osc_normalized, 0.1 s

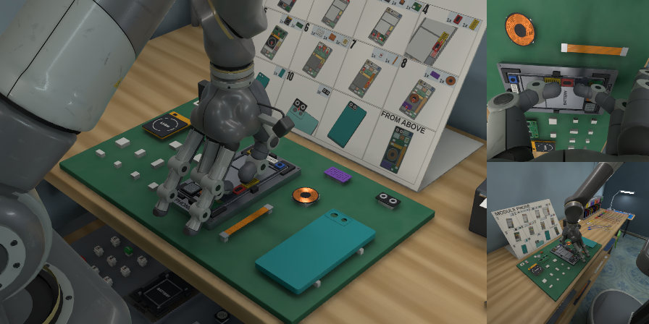R 496 199 36, 0 1 -100, -99 -10 0, 18, tips 0 -23 158, 30 115 165, 0 19 160, -30 118 162. Base. Camera -72 -533 692, 52 65 -55, 77 -63 -2

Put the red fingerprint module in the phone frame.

[0.004, 0.039, 0.029, 0.000, 0.000, -0.055, 0.62, 0.000, -0.047, 0.000, 0.000, 0.017, -0.022, 0.000, 0.049, 0.000, 0.000, 0.018, -0.012, 0.000, 0.000, 0.000]
